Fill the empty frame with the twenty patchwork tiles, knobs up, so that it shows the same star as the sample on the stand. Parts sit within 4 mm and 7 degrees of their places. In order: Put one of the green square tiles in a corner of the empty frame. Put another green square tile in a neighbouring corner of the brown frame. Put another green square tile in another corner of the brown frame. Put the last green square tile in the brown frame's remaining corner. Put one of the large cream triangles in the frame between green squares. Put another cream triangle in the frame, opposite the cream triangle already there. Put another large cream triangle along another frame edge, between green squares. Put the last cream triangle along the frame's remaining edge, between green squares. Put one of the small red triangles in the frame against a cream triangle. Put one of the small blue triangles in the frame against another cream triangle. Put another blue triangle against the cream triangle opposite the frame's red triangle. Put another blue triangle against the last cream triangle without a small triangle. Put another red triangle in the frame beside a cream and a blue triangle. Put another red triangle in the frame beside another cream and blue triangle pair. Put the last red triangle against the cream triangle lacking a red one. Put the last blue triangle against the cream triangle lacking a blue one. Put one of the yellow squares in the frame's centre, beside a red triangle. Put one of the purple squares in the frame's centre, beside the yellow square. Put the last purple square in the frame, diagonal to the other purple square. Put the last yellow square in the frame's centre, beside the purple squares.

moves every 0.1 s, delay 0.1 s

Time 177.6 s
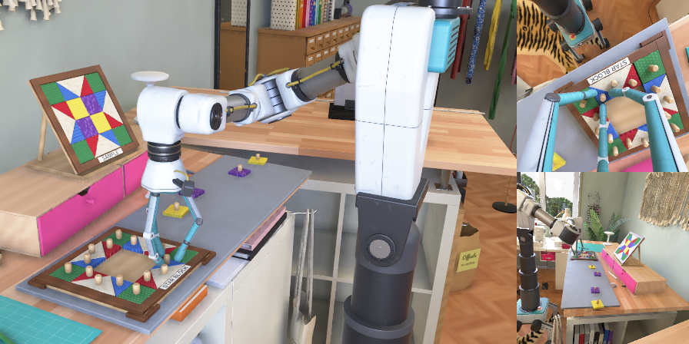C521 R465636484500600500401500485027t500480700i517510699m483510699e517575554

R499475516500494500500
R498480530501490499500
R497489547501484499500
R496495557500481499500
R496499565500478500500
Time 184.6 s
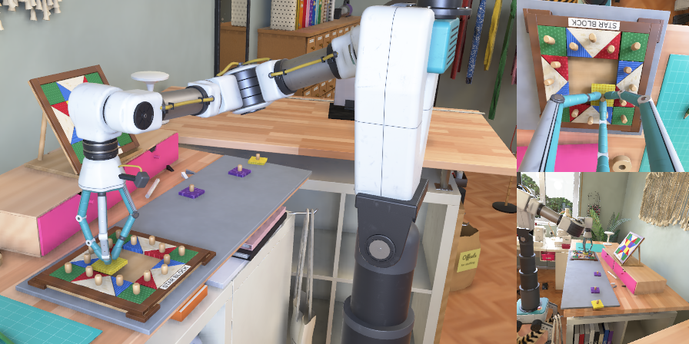C521 R438636479500600500424500435007t500490698i508505698m492505698e502567541

R499506497
R498505497
hold
hold
hold
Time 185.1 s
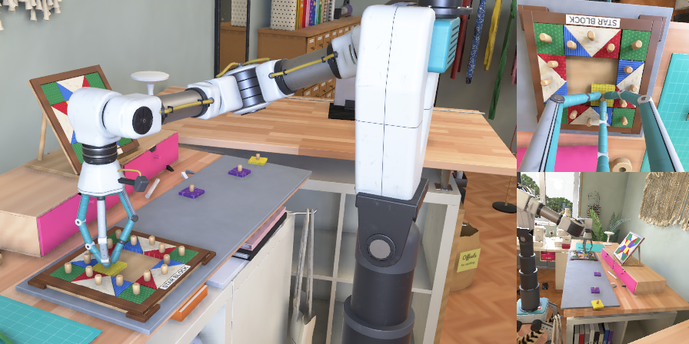C521 R438638479500600500424500435007t500490698i508505698m492505698e502567540

R500500499
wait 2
R501501498
hold
Rt500509497i487492495m512492495
R501503498t500502499i497498499m503498499
R500504498t500499500i501500500m499500500
Rt500499500i501501500m499501500
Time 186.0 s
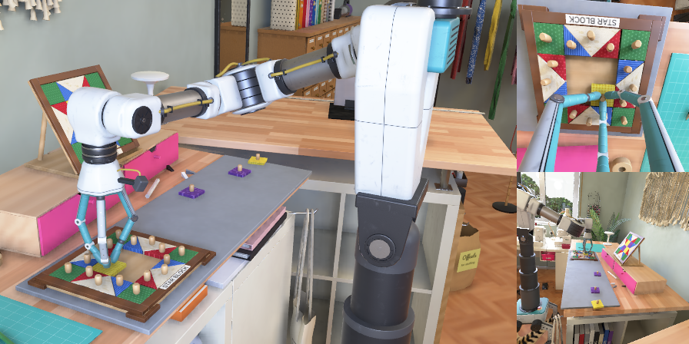C521 R438637479500600500424500435008t500489698i509505699m492505699e502567541

Rt500498500i501501500m499501500
Rt500498500i502501500m498501500
Rt500494500i506504500m493504500
Ri508504500m492505500
Rt500496501i508504501m492505501
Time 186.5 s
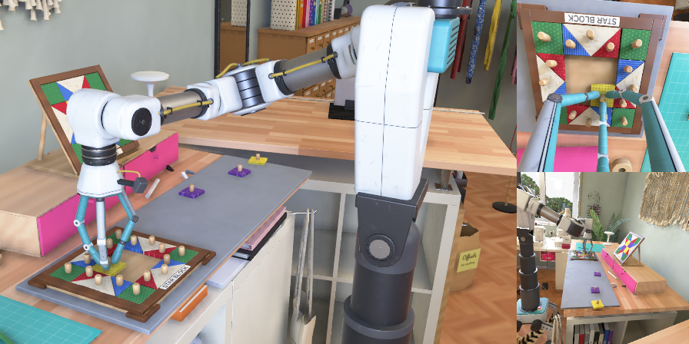C521 R438638479500600500424500435016t500484699i512507699m488507699e502567540

Ri505503501m494503501
Ri500501500m499500500
Rt500504498i492496498m507496498
R502500499t500508497i487493496m512493496
R502497499t500498501i501500501m499501501
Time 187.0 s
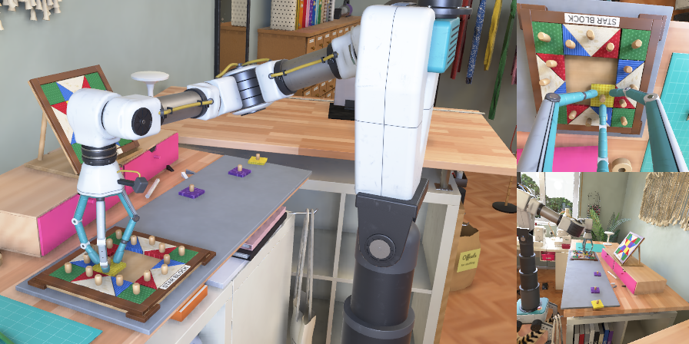C521 R438638479500600500424500435025t500482699i516510699m484509698e502567540

R502490499
R501480500
R502473506
R506474519501499500500
R511481534501498500500
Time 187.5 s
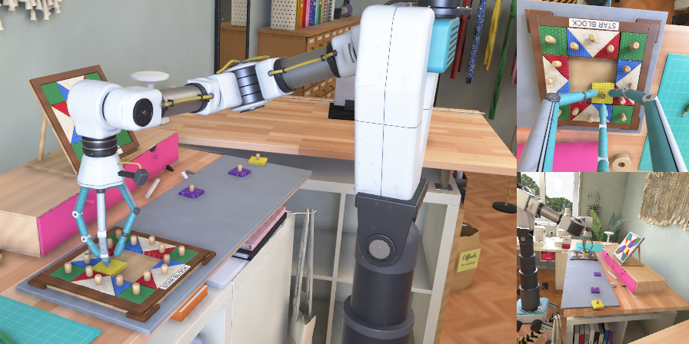C521 R438633480500600499424500435027t500480700i517510699m483510699e502565542

R516490549500497500500
R519496560500496500500
R520499566500496499500
R521500568500495499500e547489553
R521500569501495499500e548487550
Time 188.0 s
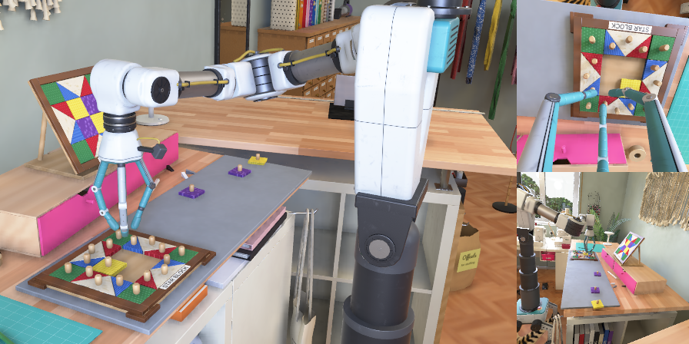C521 R443628499500600500427499432027t500480700i517510699m483510699e512562556

R521500569501495500500e550487547
R521500568501496500500e550488542
R521501568500496500500e550488538
R521501568500496499500
R521501568500496499500
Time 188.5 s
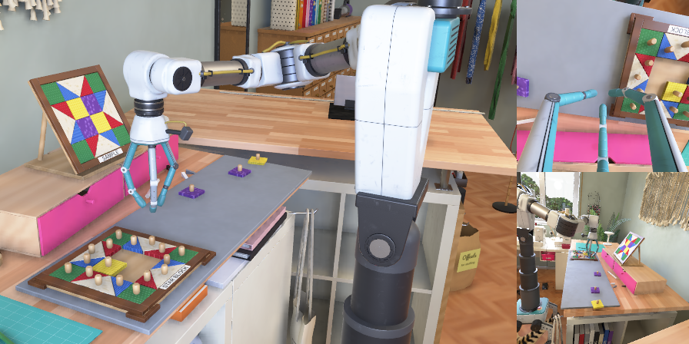C521 R452628527500600500431500428027t500480700i517510699m483510699e529558573

R521500569501496499500
R521500569501496500500
R521500568501496500500
R521501567501496500500
R520502564501496500500
